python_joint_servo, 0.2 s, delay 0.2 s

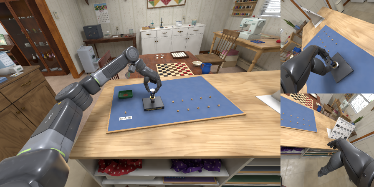R joints 9 130 28 120 111 -62 47, 429 -264 300, 0 0 -100, 100 0 0, 96, tips 15 -12 123, 21 106 124, 4 106 125, -13 107 122, -28 104 102. L joints 93 46 -66 66 103 -79 -44, 623 288 127, -1 0 -100, -46 89 1, 21, tips 16 -29 124, 24 -66 125, 6 -65 125, -10 -42 56, -22 -41 51. Torso joints 190. Base. Head 31 29. Camera 160 53 492, 66 46 -60, 52 -85 -8
right.servo_j([0.155, 2.262, 0.490, 2.091, 1.943, -1.082, 0.813])
right.gripper.move(0.096)
right.move_thumb(0.015, -0.012, 0.123)
right.move_index(0.021, 0.106, 0.124)
right.move_middle(0.004, 0.106, 0.125)
right.move_ring(-0.013, 0.107, 0.122)
right.move_little(-0.028, 0.104, 0.102)
left.servo_j([1.618, 0.811, -1.150, 1.153, 1.802, -1.385, -0.774])
left.gripper.move(0.021)
left.move_thumb(0.016, -0.029, 0.124)
left.move_index(0.024, -0.066, 0.125)
left.move_middle(0.006, -0.065, 0.125)
left.move_ring(-0.010, -0.042, 0.056)
left.move_little(-0.022, -0.041, 0.051)
torso.move(0.190)
base.move(0.000, 0.000, 0.000)
head.move(0.550, 0.500)

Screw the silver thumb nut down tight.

right.servo_j([0.153, 2.262, 0.489, 2.091, 1.942, -1.081, 0.813])
left.servo_j([1.644, 0.938, -1.262, 1.555, 1.309, -1.197, 0.327])
left.gripper.move(0.028)
left.move_thumb(0.016, -0.026, 0.124)
left.move_index(0.024, -0.068, 0.125)
left.move_middle(0.006, -0.068, 0.125)
left.move_little(-0.021, -0.041, 0.052)
base.move(0.000, 0.000, -0.001)
